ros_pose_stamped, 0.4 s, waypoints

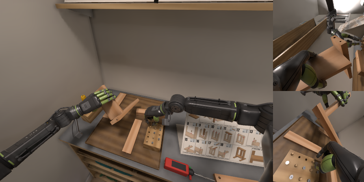R 469 -184 97, 0 -1 -100, 65 76 0, 6, tips 15 32 124, 15 62 126, 6 44 75, -10 40 66, -22 39 60. L 573 33 224, 62 -70 -36, 29 63 -72, 80, tips 14 -2 124, 21 -104 124, 3 -91 125, -12 -94 122, -28 -103 103. Base. Head -13 38. Camera 109 -20 635, 77 -17 -61, -22 -98 0
right_pose: {position: {x: 0.4689, y: -0.1843, z: 0.0966}, orientation: {x: 0.345, y: 0.938, z: -0.002, w: 0.002}}
right_gripper: {position: 0.0056}
right_thumb: {thumb_x: 0.0150, thumb_y: 0.0320, thumb_z: 0.1244}
right_index: {index_x: 0.0155, index_y: 0.0616, index_z: 0.1256}
right_middle: {middle_x: 0.0059, middle_y: 0.0436, middle_z: 0.0747}
right_ring: {ring_x: -0.0098, ring_y: 0.0402, ring_z: 0.0662}
right_little: {little_x: -0.0217, little_y: 0.0387, little_z: 0.0598}
left_pose: {position: {x: 0.5729, y: 0.0329, z: 0.2243}, orientation: {x: -0.015, y: 0.824, z: -0.432, w: 0.367}}
left_gripper: {position: 0.0804}
left_thumb: {thumb_x: 0.0140, thumb_y: -0.0021, thumb_z: 0.1240}
left_index: {index_x: 0.0207, index_y: -0.1042, index_z: 0.1244}
left_middle: {middle_x: 0.0034, middle_y: -0.0908, middle_z: 0.1254}
left_ring: {ring_x: -0.0124, ring_y: -0.0940, ring_z: 0.1216}
left_little: {little_x: -0.0282, little_y: -0.1025, little_z: 0.1032}
base: {forward: 0.0000, left: 0.0000, turn_left: 0.000}
head: {pan: -0.222, tilt: 0.659}

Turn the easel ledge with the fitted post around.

right_pose: {position: {x: 0.4687, y: -0.1845, z: 0.0967}, orientation: {x: 0.345, y: 0.938, z: -0.002, w: 0.003}}
right_gripper: {position: 0.0055}
right_thumb: {thumb_x: 0.0150, thumb_y: 0.0322, thumb_z: 0.1240}
right_index: {index_x: 0.0153, index_y: 0.0622, index_z: 0.1257}
right_middle: {middle_x: 0.0058, middle_y: 0.0434, middle_z: 0.0739}
right_ring: {ring_x: -0.0099, ring_y: 0.0401, ring_z: 0.0659}
right_little: {little_x: -0.0215, little_y: 0.0387, little_z: 0.0598}
left_pose: {position: {x: 0.5742, y: 0.0315, z: 0.2322}, orientation: {x: 0.082, y: 0.816, z: -0.356, w: 0.448}}
left_gripper: {position: 0.0655}
left_thumb: {thumb_x: 0.0159, thumb_y: -0.0561, thumb_z: 0.1150}
left_index: {index_x: 0.0202, index_y: -0.0813, index_z: 0.1286}
left_middle: {middle_x: 0.0056, middle_y: -0.0761, middle_z: 0.1223}
left_ring: {ring_x: -0.0124, ring_y: -0.0855, ring_z: 0.1222}
left_little: {little_x: -0.0290, little_y: -0.0962, little_z: 0.1063}
